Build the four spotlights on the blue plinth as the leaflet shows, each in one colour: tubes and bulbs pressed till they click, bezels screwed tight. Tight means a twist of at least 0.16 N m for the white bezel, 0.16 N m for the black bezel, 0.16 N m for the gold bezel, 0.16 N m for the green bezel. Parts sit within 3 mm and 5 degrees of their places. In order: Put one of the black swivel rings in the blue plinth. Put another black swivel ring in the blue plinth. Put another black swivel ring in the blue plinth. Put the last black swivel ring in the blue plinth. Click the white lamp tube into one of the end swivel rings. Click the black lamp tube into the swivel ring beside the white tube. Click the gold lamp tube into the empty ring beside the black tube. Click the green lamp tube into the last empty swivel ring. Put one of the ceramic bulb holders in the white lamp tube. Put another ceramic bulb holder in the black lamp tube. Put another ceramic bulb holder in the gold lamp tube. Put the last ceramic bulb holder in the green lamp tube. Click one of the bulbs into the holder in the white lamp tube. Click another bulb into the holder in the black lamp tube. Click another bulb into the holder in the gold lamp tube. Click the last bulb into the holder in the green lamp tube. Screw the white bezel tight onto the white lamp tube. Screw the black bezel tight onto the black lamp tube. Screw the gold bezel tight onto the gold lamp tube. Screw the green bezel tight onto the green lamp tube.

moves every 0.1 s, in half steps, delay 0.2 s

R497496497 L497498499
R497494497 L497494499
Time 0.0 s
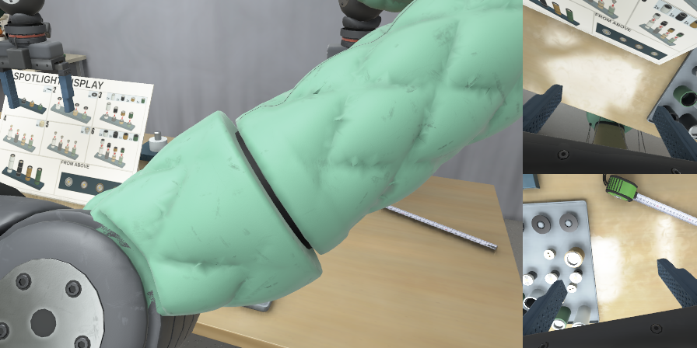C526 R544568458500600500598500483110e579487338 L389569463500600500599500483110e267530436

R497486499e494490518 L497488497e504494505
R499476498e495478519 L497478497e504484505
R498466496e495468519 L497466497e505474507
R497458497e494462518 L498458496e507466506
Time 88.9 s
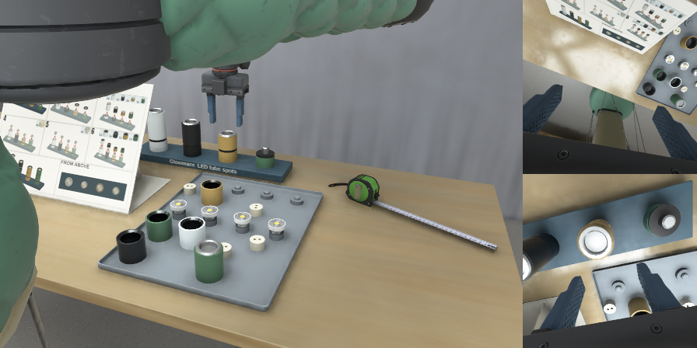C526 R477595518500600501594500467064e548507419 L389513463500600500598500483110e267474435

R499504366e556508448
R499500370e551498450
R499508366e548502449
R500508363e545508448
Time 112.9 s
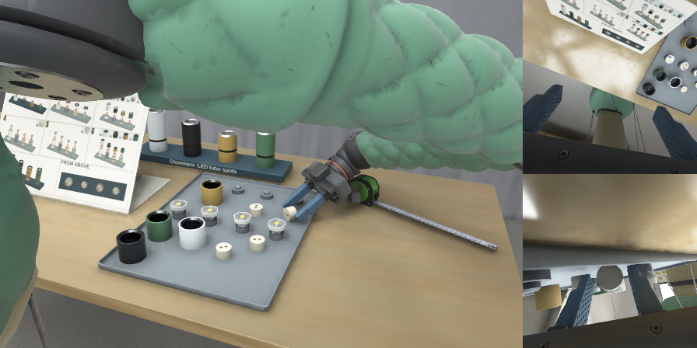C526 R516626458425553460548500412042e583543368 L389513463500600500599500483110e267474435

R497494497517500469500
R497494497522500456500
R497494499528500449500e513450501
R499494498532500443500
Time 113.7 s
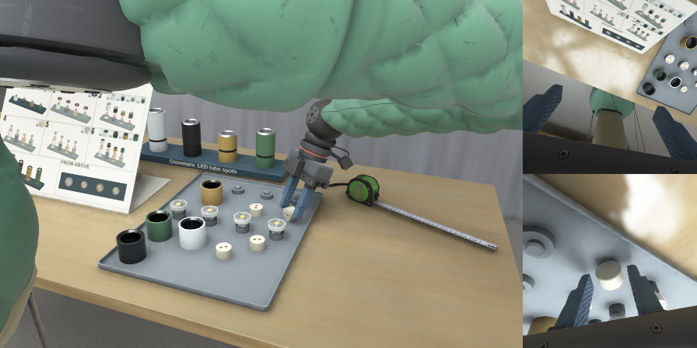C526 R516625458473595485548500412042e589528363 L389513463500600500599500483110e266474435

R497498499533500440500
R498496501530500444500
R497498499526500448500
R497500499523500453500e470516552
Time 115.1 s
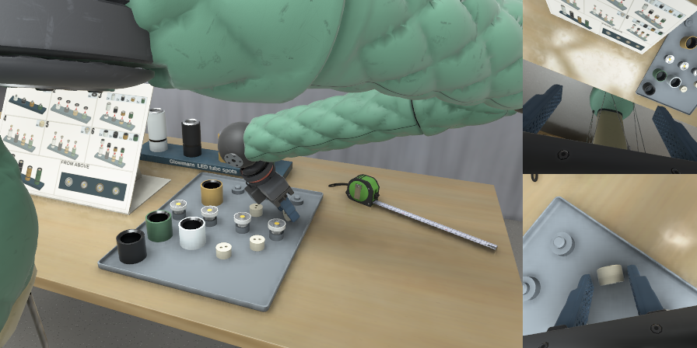C526 R516626458548584526548500412042e583527376 L389513463500600500599500483110e267474435

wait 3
R499496498500500500476
hold
hold
R499498498
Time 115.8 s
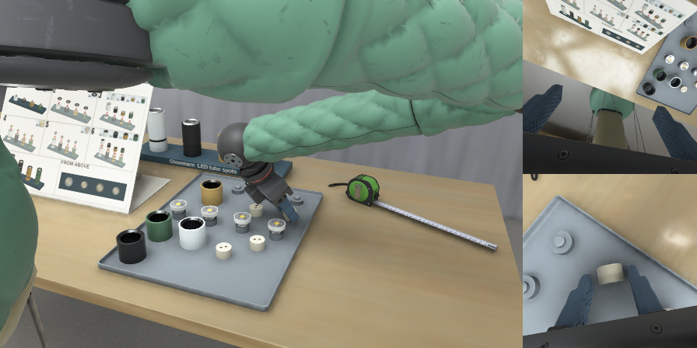C526 R516626458548584526548500412042e583527376 L389513463500600500599500483110e267474435

hold
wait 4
R499494498
R499492498496500506500
R499488498491500515500e505488496
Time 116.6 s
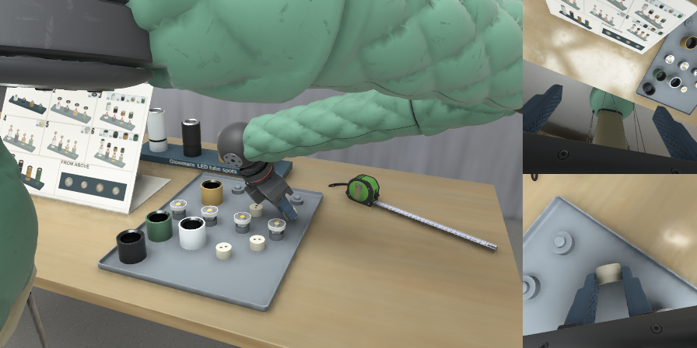C526 R516626458548584526548500412029e583527376 L389513463500600500599500483110e267474435

R501488497486500528500e513482484
R499490498479500542500
R499492498471500554500
R502492499467500560500
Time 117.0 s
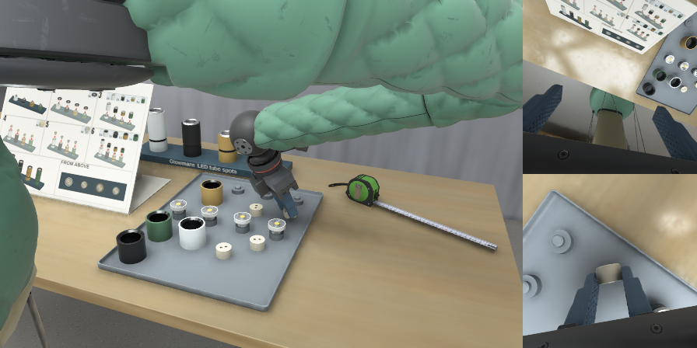C526 R516624458534592518548500412029e585525373 L389513463500600500598500483110e267474435

R500494500465500565500
R499496498465500567500
R499496498465500567500
R500496500465500565500e487534514
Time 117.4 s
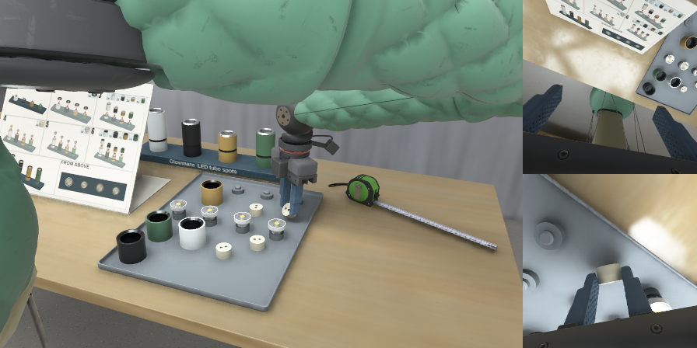C526 R516624458490599494548499412029e589524365 L389513463500600500599500483110e267474435

R498496501467500564500
R498496501468500562500
R497500499472500551500
R497504497478500540500
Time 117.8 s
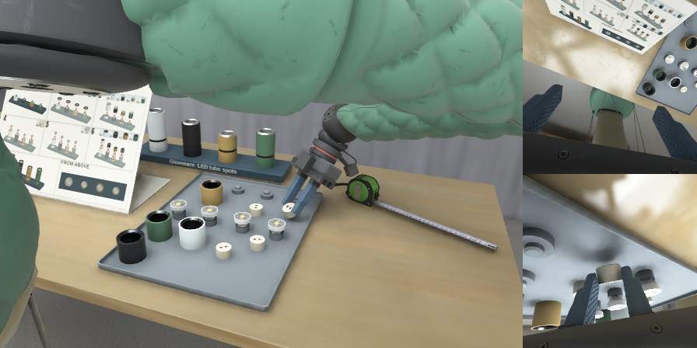C526 R516623459445578470548500412029e588530364 L389513463500600500599500483110e267474435

R498506496486500528500
R497508497493500514500
R498508496
R498506496498500501500
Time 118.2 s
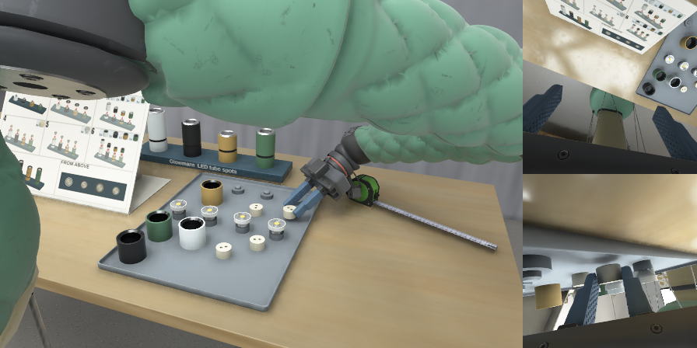C526 R516625459427556461548501412029e584540367 L389513463500600500598500483110e267474435

R497504499
hold
R497500499502500499513
hold
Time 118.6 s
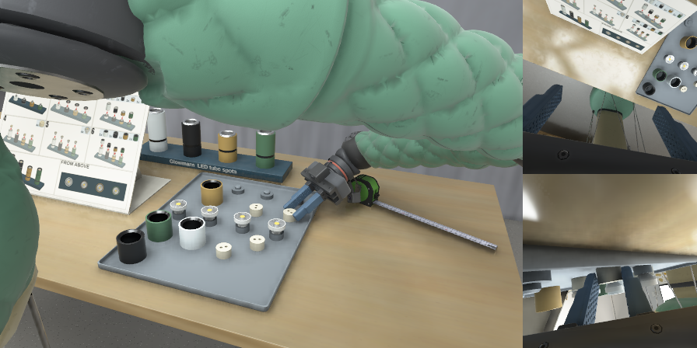C526 R516626459426554460548500412029e583542368 L389513463500600500599500483110e267474435

hold
hold
hold
hold
R497496497500500496500
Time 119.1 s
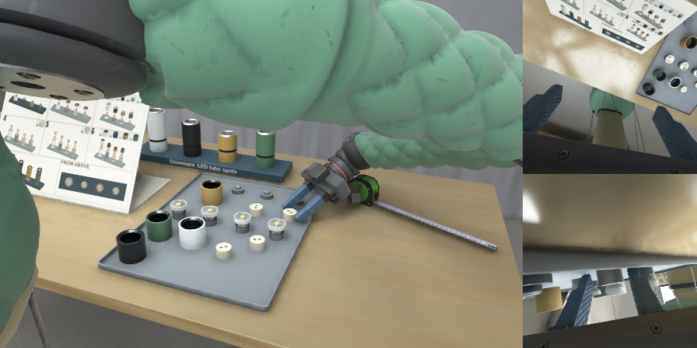C526 R516627459426554460548501412042e583542368 L389513463500600500599500483110e267474435

R497494499504500490500
R499494498513500479500
R499494498518500466500
R499494498524500455500e513456499
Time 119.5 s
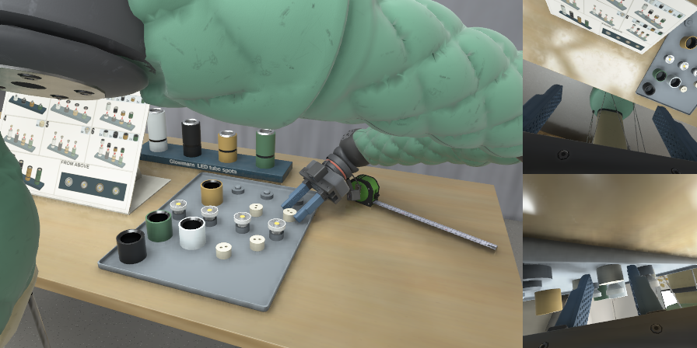C526 R516627459429559462548500412042e584541368 L389513463500600500599500483110e267474435

R497494499528500449500
R499496498531500445500
R499498498530500444500
R499496498527500447500
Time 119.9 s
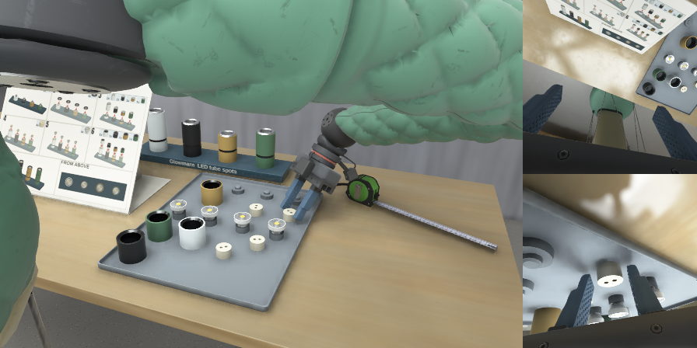C526 R516626459455586476548500412042e588531365 L389513463500600500599500483110e266474435

R498496501526500454500
R498498501519500464500e491486525
R499500498513500475500
R499498498509500485500
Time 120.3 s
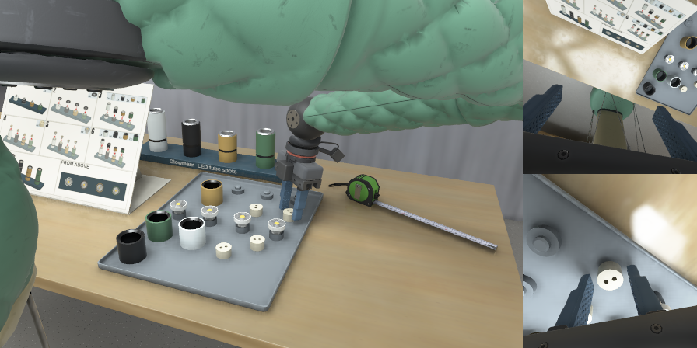C526 R516627459490599495548500412042e589524364 L389513463500600500599500483110e267474435

R498498496504500494500
hold
R499496498
hold
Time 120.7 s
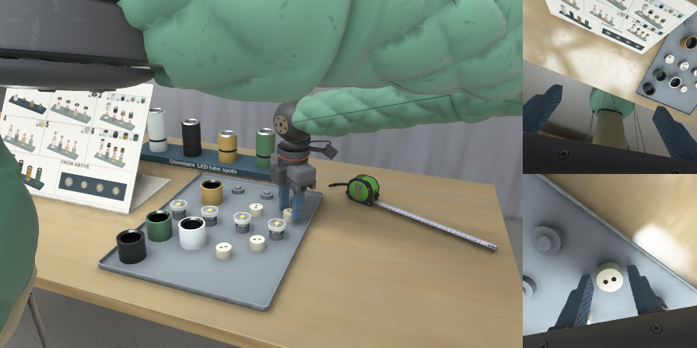C526 R516627459500600500548500412042e589523366 L389513463500600500599500483110e267474435

hold
hold
R497496499
hold
hold
hold
R497496497500500500476
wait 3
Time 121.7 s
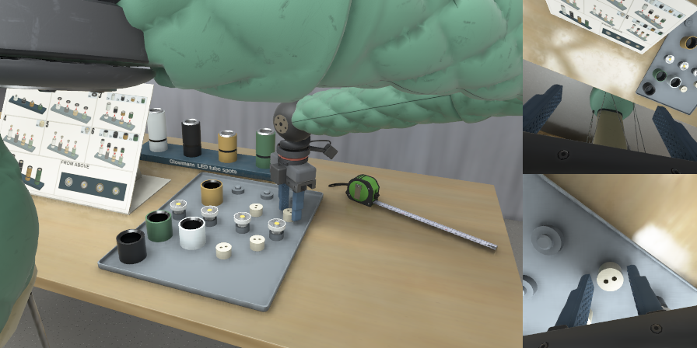C526 R516627459499600500548500412041e589523366 L389513463500600500599500483110e267474435

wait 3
R499494498
R497488499
R496480500
R493472503
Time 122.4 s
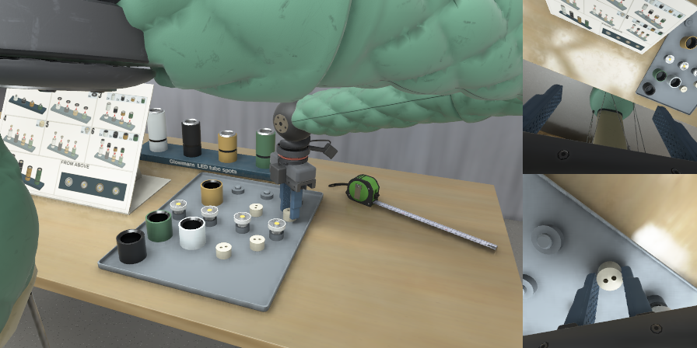C526 R516626459499600500548500412029e589523366 L389513463500600500599500483110e267474435

R489462509499498498500
R482454514499496498500
R476450519500496500500e484486535
R470448526500494500500
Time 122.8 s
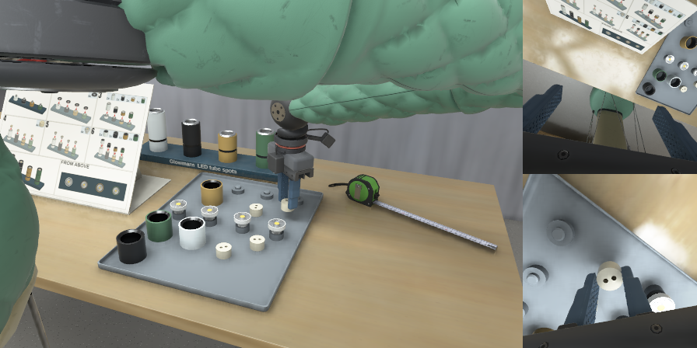C526 R514620460500600500549500413029e589521367 L389513463500600500599500483110e267474435

R464446533500494500500
R460448534500494500500
R456448540500492500500
R444446552500490500500e460488569
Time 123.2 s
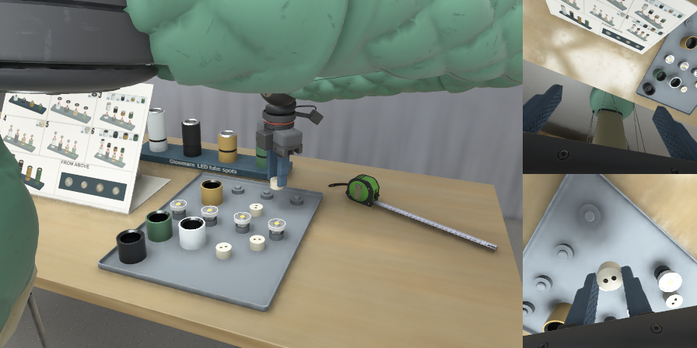C526 R508609467500600500552500415029e586517373 L389513463500600500599500483110e267474435

R427440568500486500500e444484589
R416442579500484500500e433484598
R412450583502484499500
R413456583502484499500
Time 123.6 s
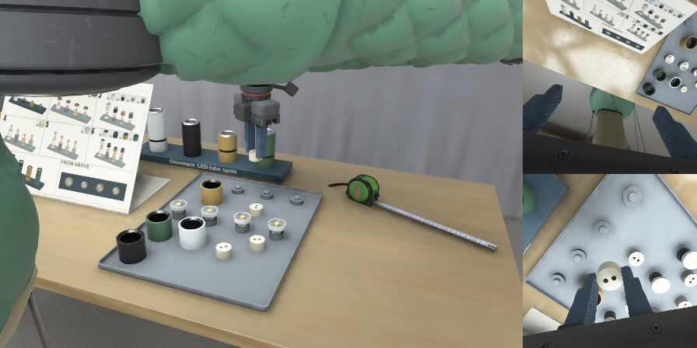C526 R494597480500600500560500420029e579514386 L389513463500600500599500483110e267474435

R413458583502484499500
R412458583500484500500e405492593
R412460583500484500500e401488588
R412460585503484501500e395496584
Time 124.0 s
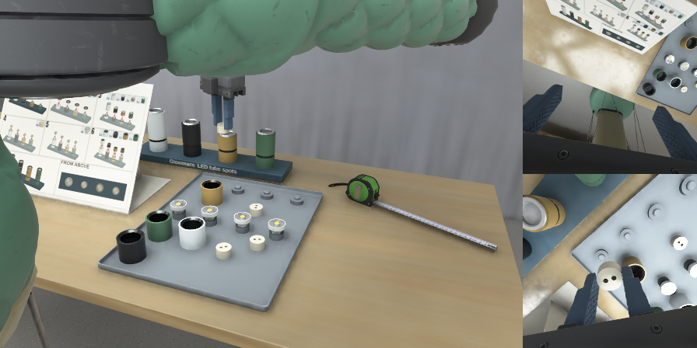C526 R475588500500600500569500428029e563512405 L389513463500600500599500483110e267474435

R412460585503482501500e389498580
R411462586502482499500e379496578
R412470585502484499500e374502571
R414482584502484499500e365510566
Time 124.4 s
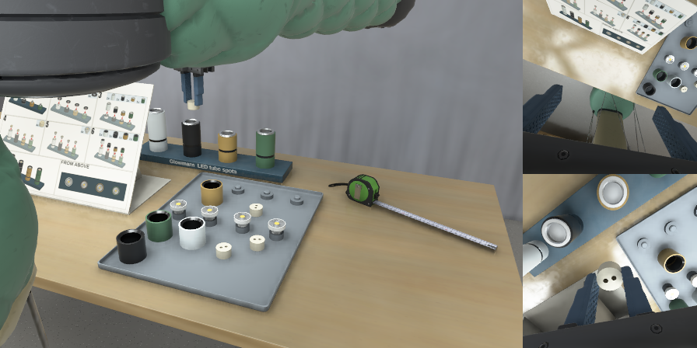C526 R455580519500600499578500438029e542508423 L388513463500600500599500483110e267474435

R414494584503482501500e357516561
R417514581503484501500e351526553
R428538570502486499500e351540542
R448550551502490499500e373546528
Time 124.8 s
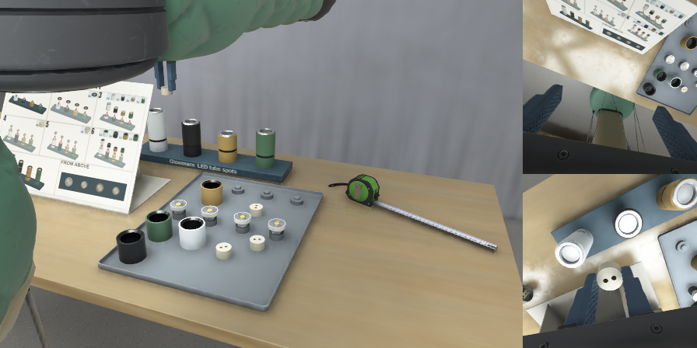C526 R435578539500600499586500448029e515507436 L388513463500600500599500483110e267473435

R476546525e417542514
R498532505503498501500e456532504
hold
hold
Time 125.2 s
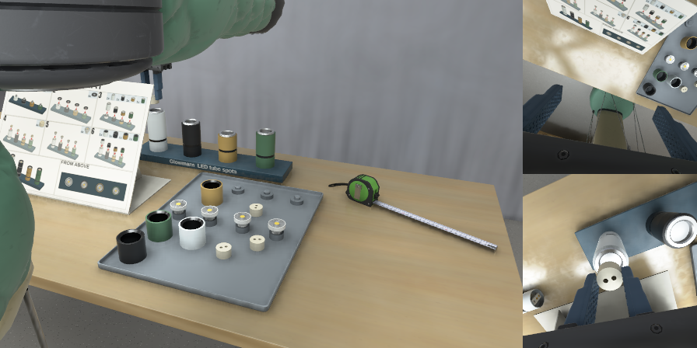C526 R425588549500600499589500453029e495513442 L388513463500600500598500483110e267473436

hold
hold
hold
hold
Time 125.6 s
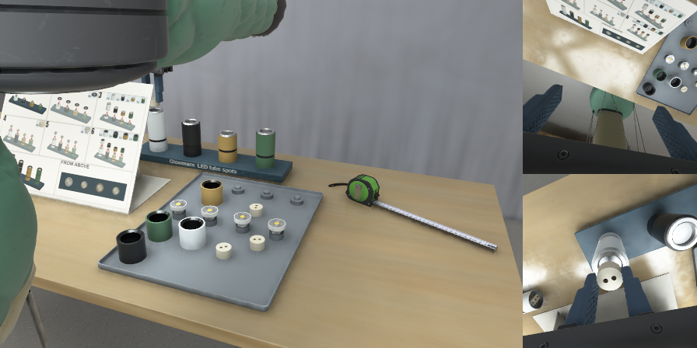C526 R425589548500600500589500454029e494514442 L389513463500600500599500483110e267473435

R506498498
R507498495
hold
hold
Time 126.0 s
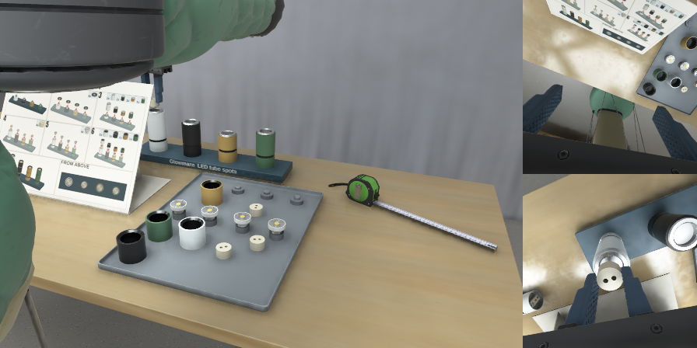C526 R425589549500600500589500454029e494514442 L388513463500600500599500483110e267473435

R501496497
R501498497
R501504497
R501510497502498499500
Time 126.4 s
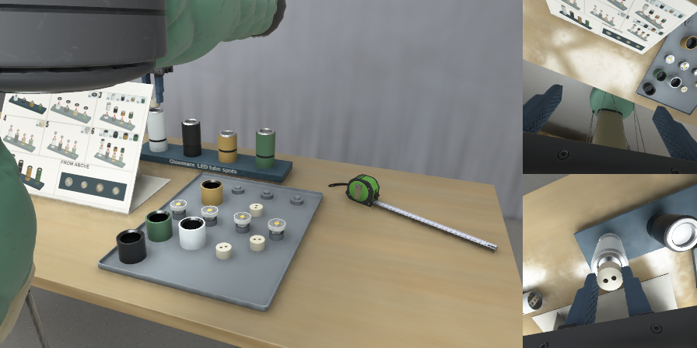C526 R425589549500600500589500454029e495515442 L388513463500600500599500483110e267473435

R503514497
R503514497
R503512497
R501508497
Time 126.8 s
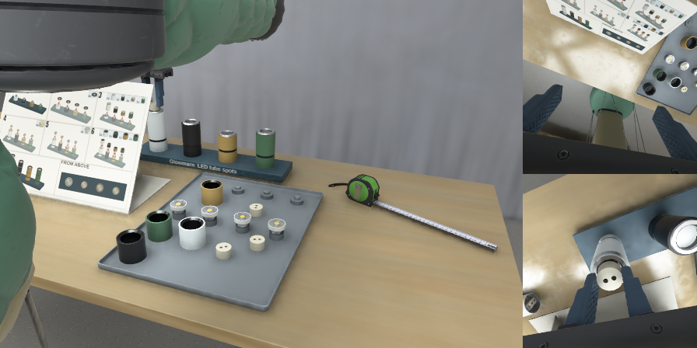C526 R426592549500600500589500455029e494516442 L388513463500600500599500483110e267473435

R500504496
R500498496
hold
hold
